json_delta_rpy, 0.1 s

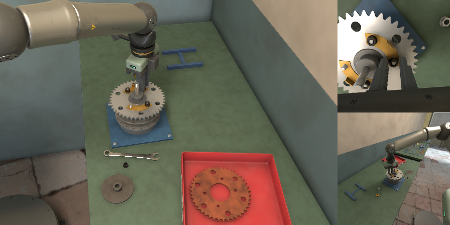R 600 55 125, 0 0 -100, 61 79 0, 17. Camera 487 -669 777, 18 66 -73, 97 -22 4

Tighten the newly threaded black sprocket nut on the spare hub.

{}
